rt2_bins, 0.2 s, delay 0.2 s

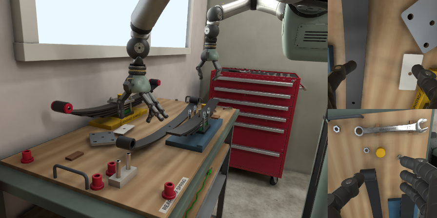R 451 -294 188, -1 -1 -100, -100 0 1, 54, tips 0 -37 145, 23 35 147, 0 35 146, -23 35 146. L 559 269 96, -2 6 -100, 100 8 -1, 85, tips 0 56 145, 23 -103 129, 0 -47 147, -23 -103 129. Base. Camera 150 967 343, 39 -89 -26, -91 -41 5

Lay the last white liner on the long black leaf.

0 128 127 128 128 128 128 144 128 128 128 128 128 128 128 128 128 128 128 128 146 122 123 125 128 131 128 128 124 128 128 128 128 128 128 128 128 128 128 128 128 128
